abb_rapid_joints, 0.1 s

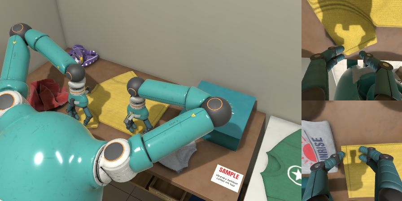R joints 134 74 -84 138 106 -81 1, 358 -140 39, 0 0 -100, 0 100 0, 35, tips 0 -26 145, 12 26 146, -12 26 146. L joints 142 68 -91 142 -64 73 8, 287 110 37, -14 0 -99, -1 -100 0, 36, tips 0 27 145, 12 -26 146, -12 -26 146. Torso joints 305. Base. Camera -275 -545 897, 64 35 -68, 48 -88 0
T_ROB_R: MoveAbsJ [133.5,74.4,-84.1,137.8,106.2,-81.2,0.8], vmax, fine, tool0;
T_ROB_R: g_MoveTo 35.2;
T_ROB_R: Set_thumb [0.0,-26.4,145.0];
T_ROB_R: Set_index [11.5,25.8,146.2];
T_ROB_R: Set_middle [-11.5,25.8,146.2];
T_ROB_L: MoveAbsJ [141.7,67.6,-90.6,142.4,-64.4,73.4,8.5], vmax, fine, tool0;
T_ROB_L: g_MoveTo 35.5;
T_ROB_L: Set_thumb [0.0,26.9,145.4];
T_ROB_L: Set_index [11.5,-25.7,146.1];
T_ROB_L: Set_middle [-11.5,-25.7,146.1];
Set_torso [304.9];
Set_base [0.0,0.0,0.0];

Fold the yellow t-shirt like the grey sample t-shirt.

T_ROB_R: MoveAbsJ [132.9,74.2,-84.4,137.9,105.3,-80.9,1.0], vmax, fine, tool0;
T_ROB_R: g_MoveTo 35.8;
T_ROB_R: Set_thumb [0.0,-26.8,145.1];
T_ROB_R: Set_index [11.5,26.1,146.2];
T_ROB_R: Set_middle [-11.5,26.1,146.2];
T_ROB_L: MoveAbsJ [141.1,67.5,-90.9,142.5,-65.3,73.0,8.7], vmax, fine, tool0;
T_ROB_L: g_MoveTo 36.2;
T_ROB_L: Set_thumb [0.0,27.5,144.9];
T_ROB_L: Set_index [11.5,-26.1,146.2];
T_ROB_L: Set_middle [-11.5,-26.1,146.2];
Set_base [0.0,0.1,0.0];
